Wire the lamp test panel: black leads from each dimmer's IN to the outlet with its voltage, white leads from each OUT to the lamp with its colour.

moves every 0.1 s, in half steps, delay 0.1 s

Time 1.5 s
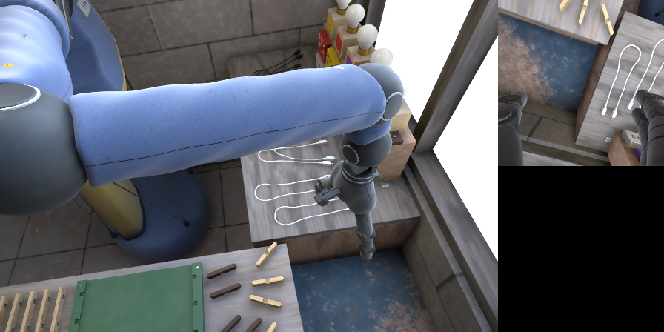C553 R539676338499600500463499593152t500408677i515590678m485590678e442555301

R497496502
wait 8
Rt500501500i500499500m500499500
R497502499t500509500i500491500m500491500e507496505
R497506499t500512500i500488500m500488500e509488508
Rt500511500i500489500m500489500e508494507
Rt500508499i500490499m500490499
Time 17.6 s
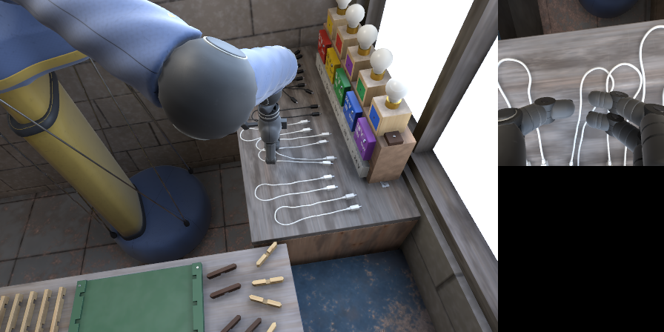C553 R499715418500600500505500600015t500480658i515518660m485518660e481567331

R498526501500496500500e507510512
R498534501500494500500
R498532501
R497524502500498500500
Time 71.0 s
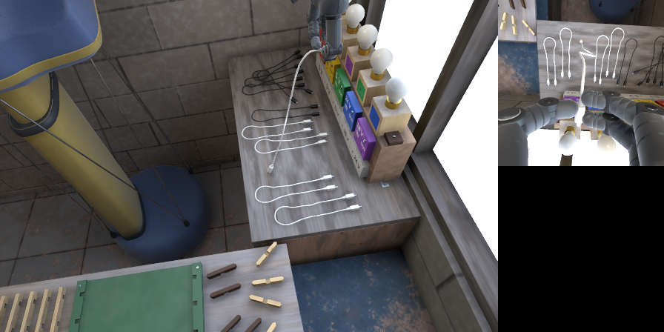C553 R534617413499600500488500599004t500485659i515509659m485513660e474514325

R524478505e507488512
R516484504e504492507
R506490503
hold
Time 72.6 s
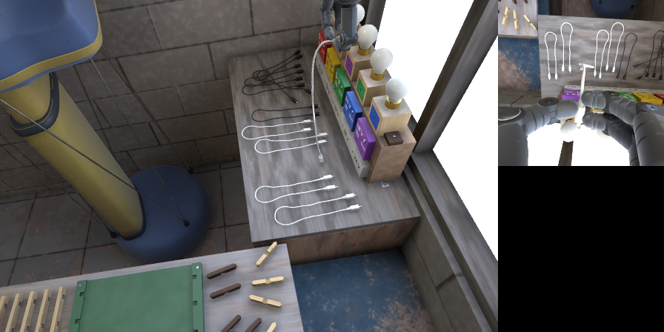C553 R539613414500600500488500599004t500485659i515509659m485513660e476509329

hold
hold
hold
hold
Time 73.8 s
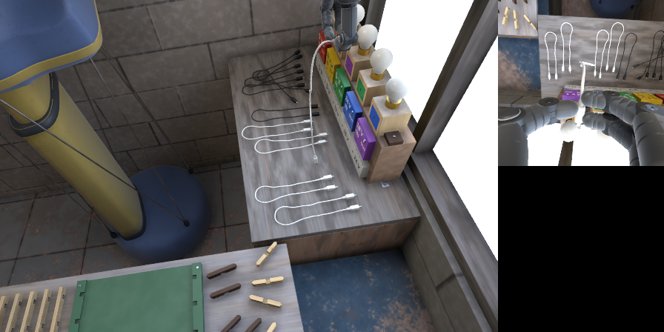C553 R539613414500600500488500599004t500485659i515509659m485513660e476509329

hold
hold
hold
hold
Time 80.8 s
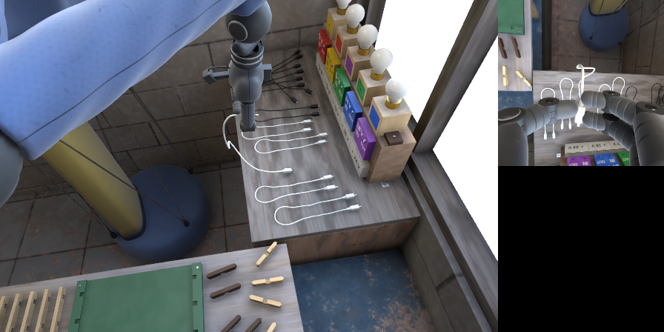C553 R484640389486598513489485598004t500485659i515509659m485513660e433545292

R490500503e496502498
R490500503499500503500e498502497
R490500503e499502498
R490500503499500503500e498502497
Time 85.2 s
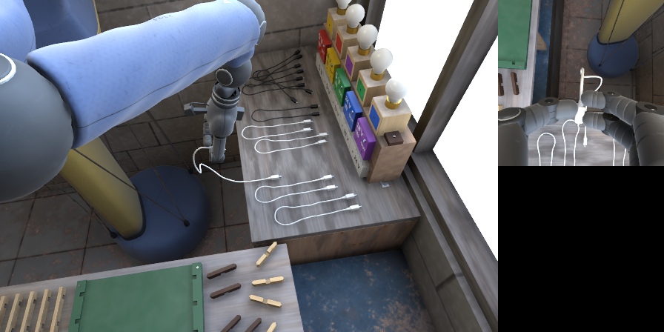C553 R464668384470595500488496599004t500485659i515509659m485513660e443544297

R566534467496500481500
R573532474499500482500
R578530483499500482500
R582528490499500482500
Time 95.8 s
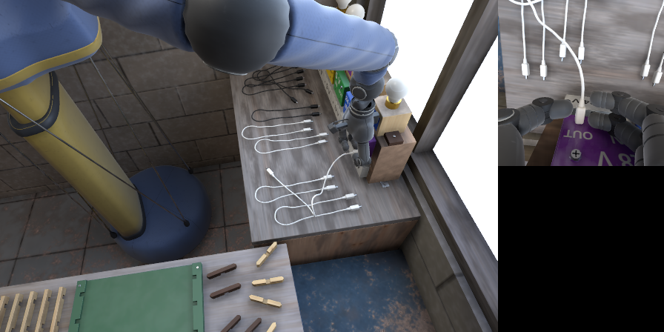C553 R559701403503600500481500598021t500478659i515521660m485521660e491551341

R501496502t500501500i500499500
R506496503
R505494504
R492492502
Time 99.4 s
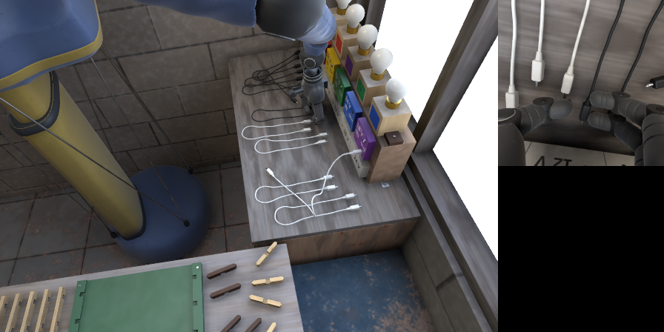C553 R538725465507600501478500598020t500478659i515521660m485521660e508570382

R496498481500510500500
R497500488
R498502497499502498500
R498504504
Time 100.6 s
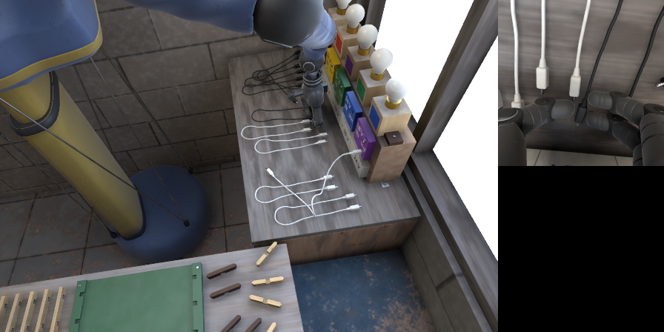C553 R538726464507600501483500599012t500482659i515516660m485517660e508572381

Rt500503500i500495500m500495500
Rt500500499i500495500m500495500
Rt500498499i500495500m500500499
Ri500495500
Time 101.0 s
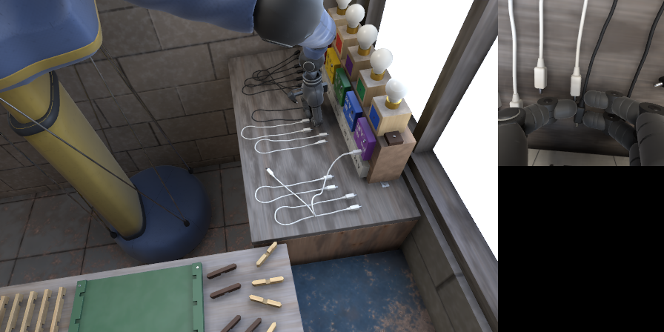C553 R538726464507600501483500599008t500483659i515512660m485513661e508572381

Ri500495500
Ri500495500
Rt500504499i500498499m500498499
Rt500511495i500493495m500492496
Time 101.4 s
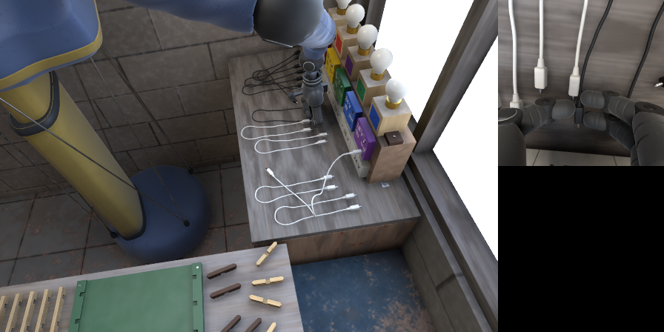C553 R538726464507600501483500599008t500481658i515508660m485514660e508572381

R498500501500500500500t500517491i500488492m500487493
Rt500518489i500486491m500485492
R497496502
R496488500i500486492
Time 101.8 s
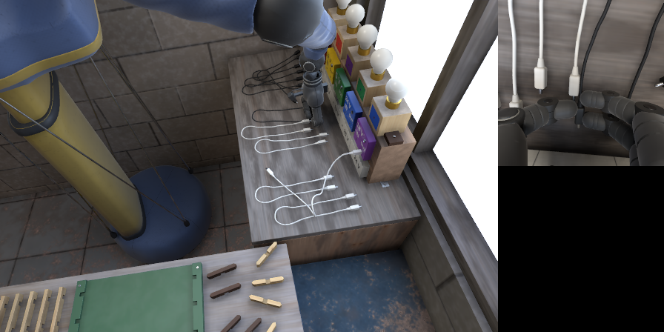C553 R538726464507600501483500599004t500484658i515508659m485513659e508572381

R495478499
R490460494e500476484
R483444487e497466471
R470436471e491462452
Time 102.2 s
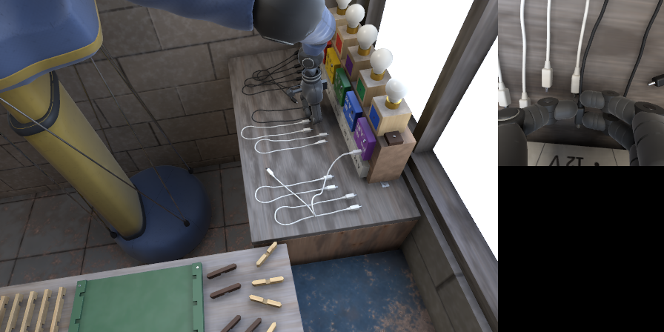C553 R536719462507600501483500599004t500484658i515508659m485513659e508567377

R459438452e482464432
R448450430503500501500e470468411
R446462418505500501500
R444476410511500503500
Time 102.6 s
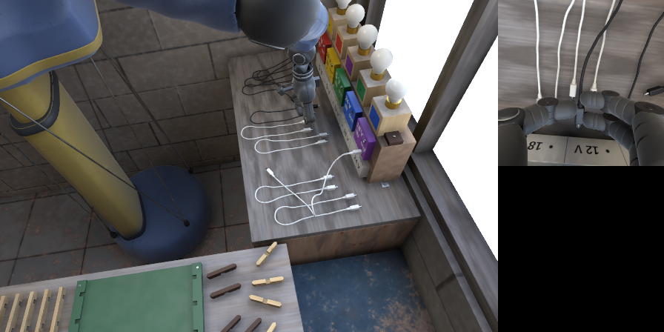C553 R528709451508600503483499599004t500484658i515508659m485513659e504561365

R451486406516502504500
R467494402521502504500
R486502404524500505500e412496380
R516512412525500504500e425494405
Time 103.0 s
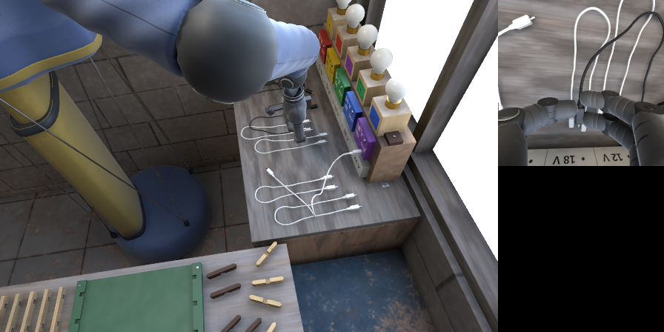C553 R519707429505598517484484597004t500484658i515508659m485513659e484558332

R549520425527500503500
R573524447527500503500
R589526463524500502500
R592526479517500502500
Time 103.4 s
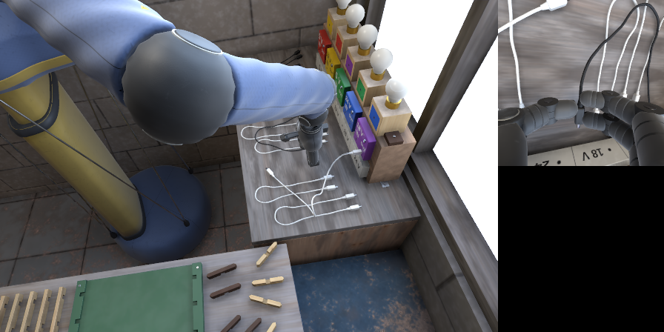C553 R530712417503594534485467593004t500484658i515508659m485513659e476559323

R587520494512502500500e531520538
R573514502506502499500
R554508506503500498500
R534504503
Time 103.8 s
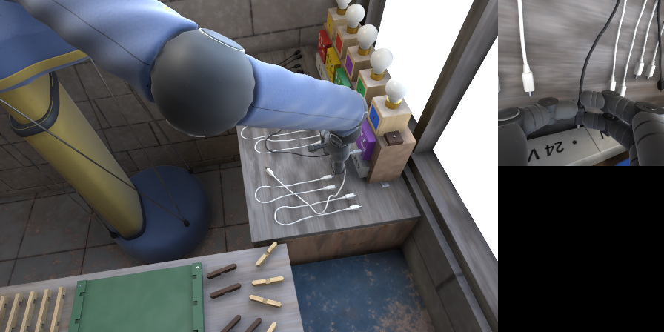C553 R548717415502591541485460590004t500484658i515508659m485513659e480563329

R518500503
R507498500
R501498502
hold
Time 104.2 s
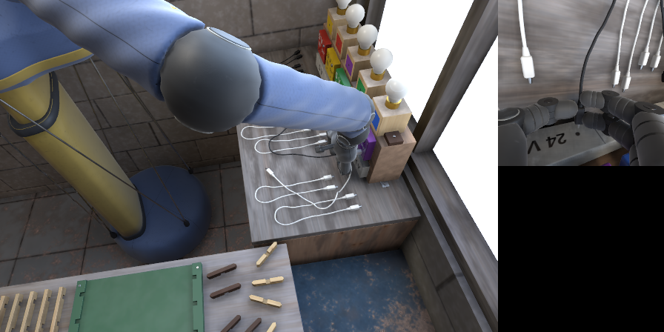C553 R552718416503591542485459590004t500484658i515508659m485513659e482564331

hold
hold
hold
R503496501499500498500
R508496502
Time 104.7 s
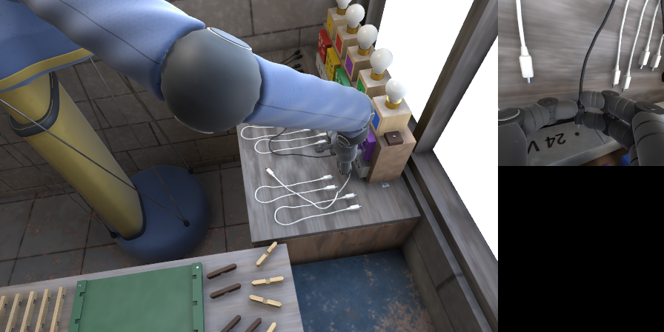C553 R552718416503591542485459590004t500484658i515508659m485513659e482564331

R510496501499500498500
R509496504499498498500
R509496504499498498500
R509496504
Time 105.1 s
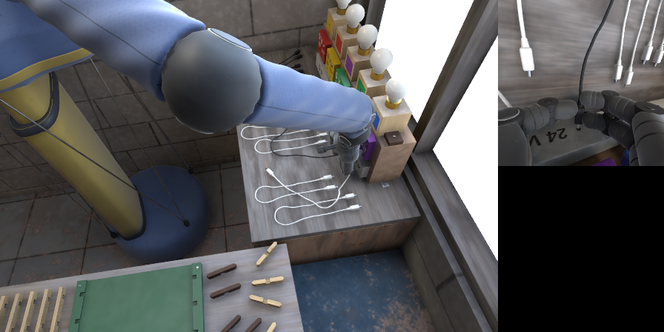C553 R554718416505591542485459590004t500484658i515508659m485513659e483565332

R509496504
R510494506
R512494505
R516494504
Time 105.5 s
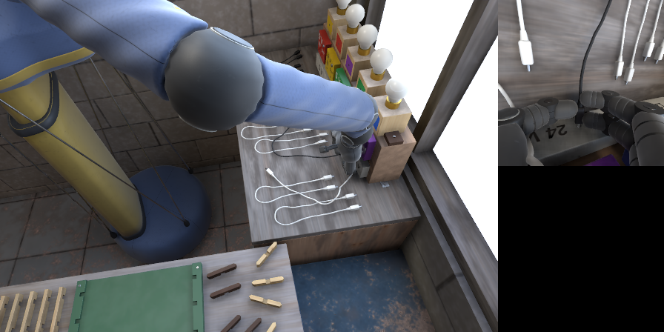C553 R556718416505591542485459590004t500484658i515508659m485513659e483565333

R516494504
R518494503
R516494504
hold
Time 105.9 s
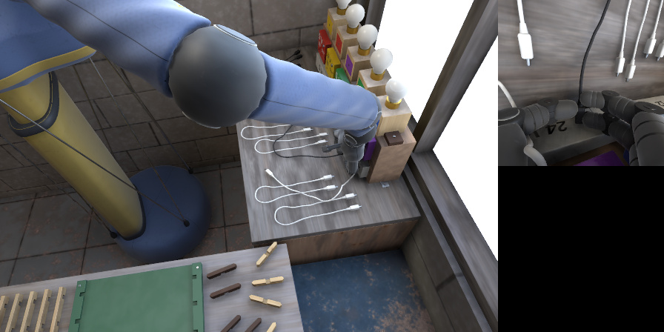C553 R558718416504591542484460590004t500484658i515508659m485513659e485566334

hold
hold
hold
hold
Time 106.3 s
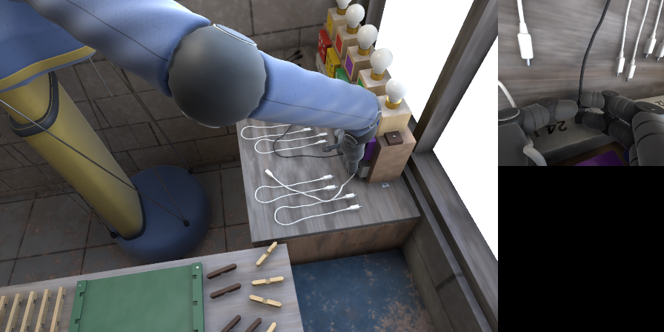C553 R558718416504591542485460590004t500484658i515508659m485513659e485566335

R515494503
R518494503
hold
hold
R521490504500500507500
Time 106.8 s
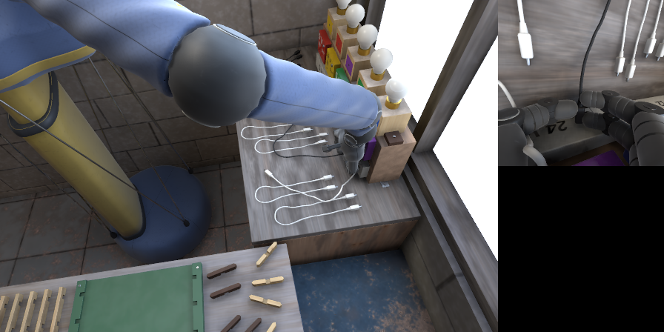C553 R558718416504591541485460590004t500484658i515508659m485513659e485566335

R521488504498500513500
R520490507500500504500
R519494505500500493500e507498508
R520496502500498488500e501500502
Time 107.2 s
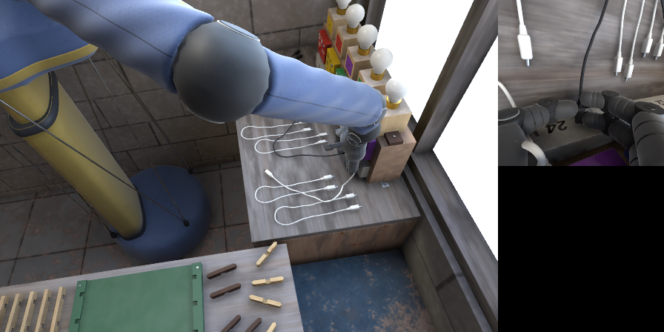C553 R558718417502591542487459590004t500484658i515508659m485513659e485566336

R520496502501498486500e494504494
R520496502501500495500e503504505
R521494504500500504500e517502522
R520492507500500507500e518502524
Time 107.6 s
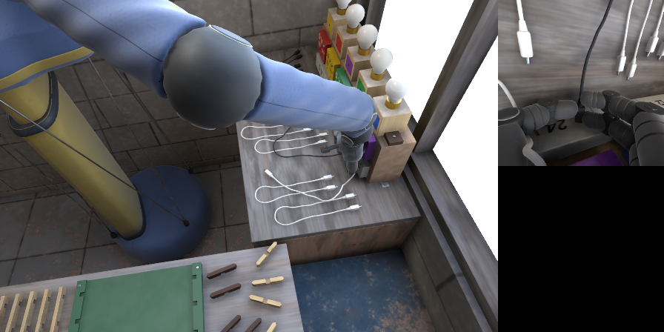C553 R558718417507591542484459590004t500484658i515508658m485513659e485565335

Re512504516
R519494505
hold
R498496501500500500500
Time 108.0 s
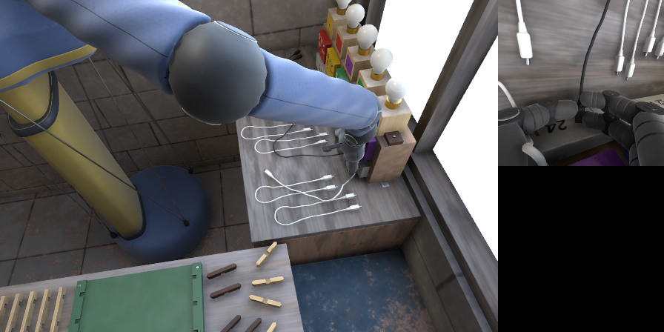C553 R558718417505591542485459590004t500484658i515508658m485513659e485565335

hold
hold
hold
hold
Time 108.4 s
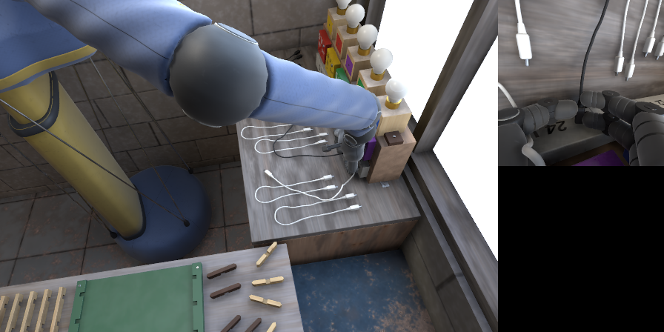C553 R558718417505591542486459590004t500484658i515508659m485513659e485565334

R496494500
hold
R496496500
hold
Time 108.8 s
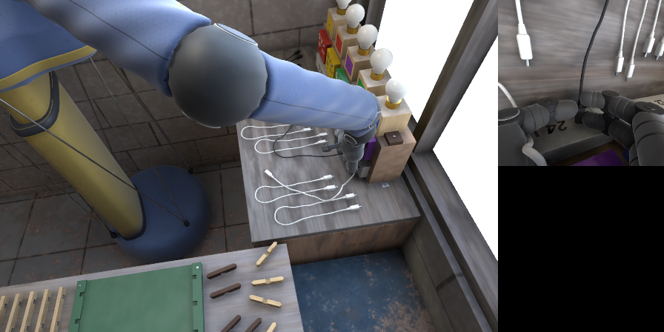C553 R557718417505591542485459590004t500484658i515508659m485513659e484565334

hold
Rt500516490i500487493m500486493
Rt500509494i500495496m500493496
Rt500500499i500506500m500502499
Rt500497500i500510501m500505500
Rt500496501i500510502m500505501
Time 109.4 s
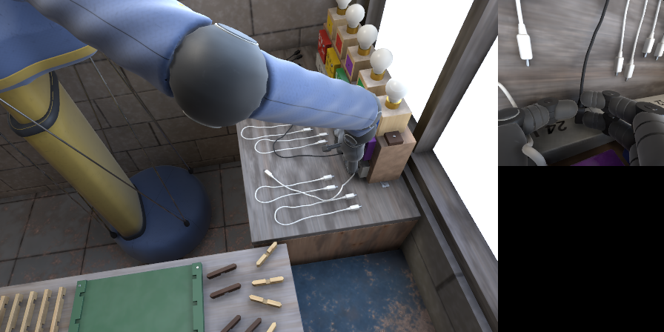C553 R557718417504591542485459590007t500483658i515511659m485515660e484565334

Rm500504501
Rt500497501i500503501m500502501
Ri500500499
R501496502i500499500
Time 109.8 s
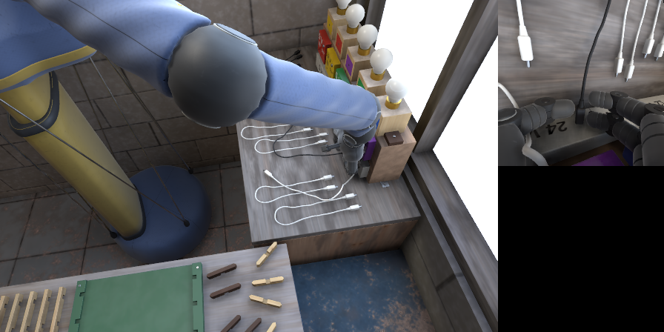C553 R557718416504591542485459590017t500480659i515519661m485519660e484565334

R509496504t500501500m500499500
R508494502499498498500
R497492499
R486486496
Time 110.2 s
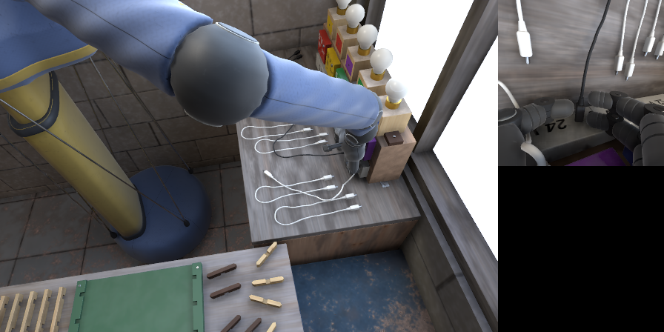C553 R558717416505591542484460590016t500480659i515518660m485518661e484565334

R478480494m500500499
R460476491500502500500t500501499
R433470492498504501500
R409468499496508500500e461482453
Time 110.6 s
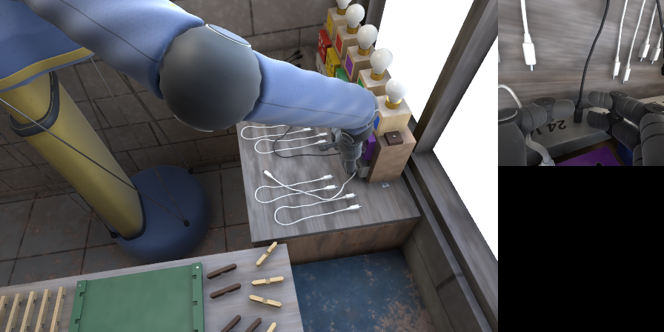C553 R554715415505591541485460590015t500480659i515518660m485518660e481563330

R399472517494516501500e465484460
R401478541490526503500e481492479
R412484564487534505500
R429484582483542507500
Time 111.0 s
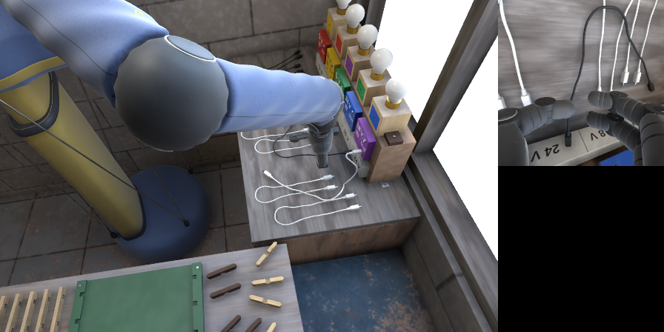C553 R532709420510593534500465594015t500481658i515518660m485518660e474559322

R444488595482546508500e556516565
R459488605483546510500e577512594
R469490607484548512500
R482494609482550513500
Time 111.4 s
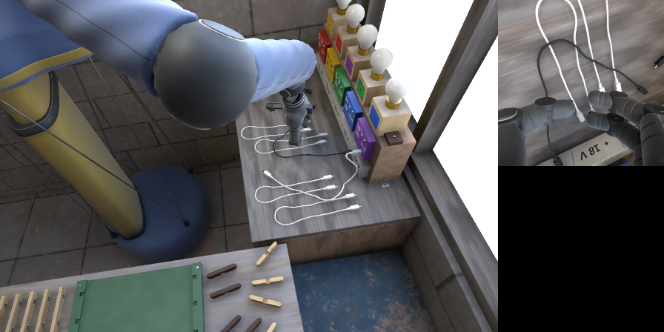C553 R521707440513597519533478592015t500481658i515518660m485518660e489562339

R489496610483548514500e582522642
R500500613486546515500e573520647
R511502616488542516500e561522647
R515508611492536514500e547524634
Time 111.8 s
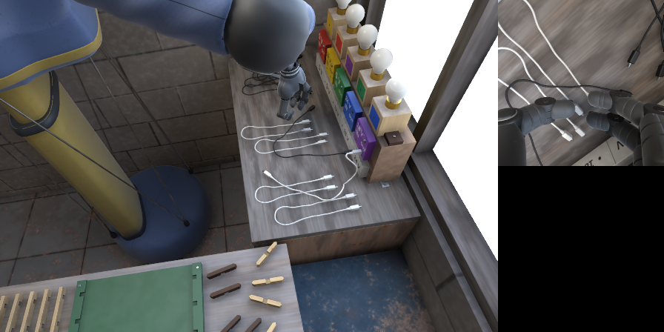C553 R520707463506600505565493576015t500481658i515518660m485518660e505567370

R517510606493528508500
R514512589496518505500
R509510564499508503500
R505506536
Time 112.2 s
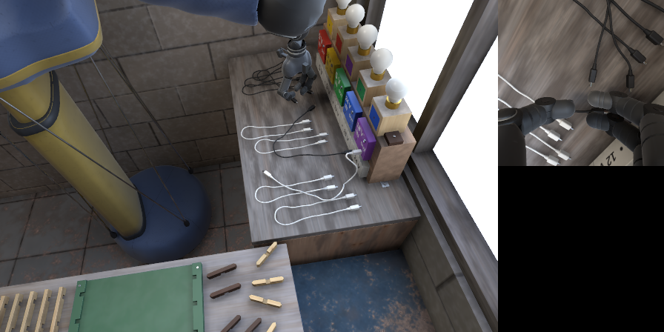C553 R524710483500600500578501563015t500481658i515518660m485518660e510572390

R499502514
hold
R498498501
hold
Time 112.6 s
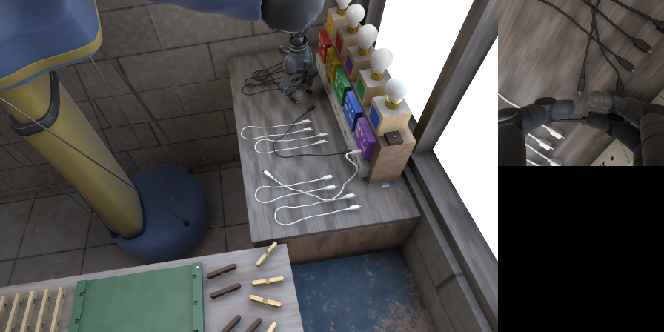C553 R525711486499600500578500563015t500481658i515518660m485518660e510573392

R496502505499500498500t500497500i500503499m500502500
R491510508496500498500
R486522515495500496500i500502500
R481536523494500494500e502526547
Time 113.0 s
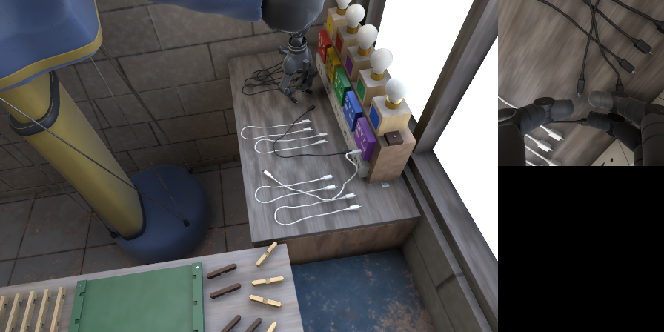C553 R524712487500600499578500563018t500479658i515520660m485519660e511573394

R482540522493500495500e501526550
R487536517495500496500e499526538
R491530508498500497500e497522523
R494526501
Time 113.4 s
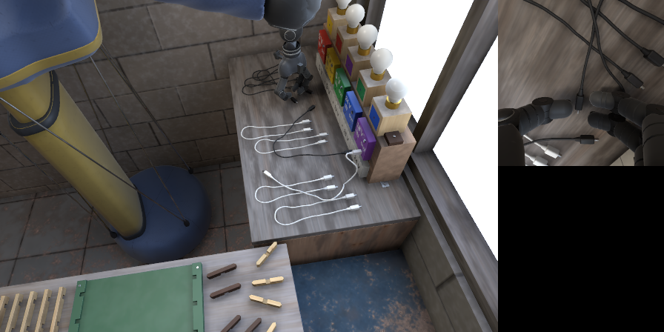C553 R521722491503600495578501563020t500478658i515520660m485520660e511579404

R498520501
R498514501
R497506502
R497502502
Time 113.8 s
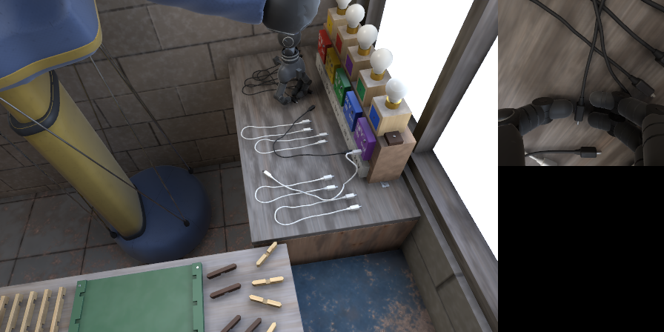C553 R521726491504600495578500563020t500478658i515520660m485520660e510582405

hold
Ri500501500
hold
Rt500506500i500496500m500495500
Rt500505500
Rm500495500
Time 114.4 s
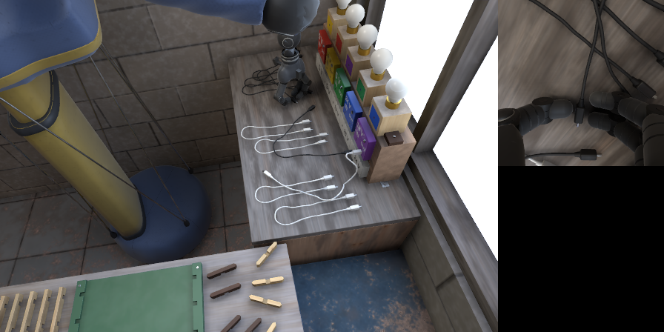C553 R521726491504600495578500563016t500481658i515519659m485518660e510582404

Rt500503501i500496501m500495500
Ri500496501m500495500
Rt500500501i500496501m500499500
R497498499t500498500i500495501m500501500
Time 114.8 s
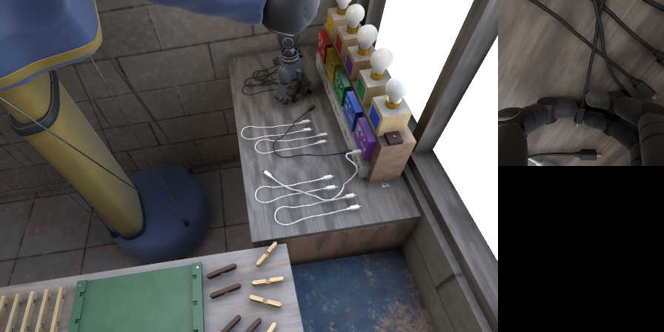C553 R521726491504600495578500563008t500484659i515514660m485514660e510582404

Ri500495500
Ri500495500
Ri500498500
Rt500507496i500496497m500494497
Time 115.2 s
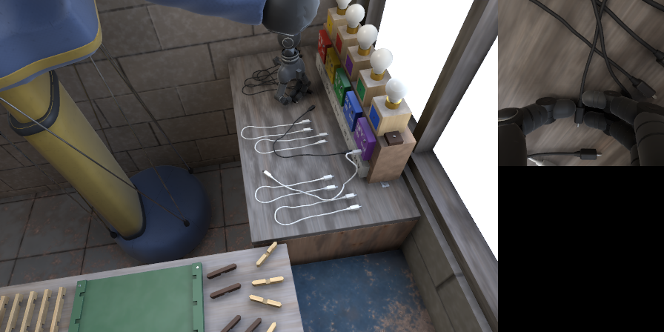C553 R521726491504600495578500563009t500481659i515510660m485515661e510582404

Rt500514492i500491494m500489494
Rt500519488i500486491m500484491
Rt500518490
hold
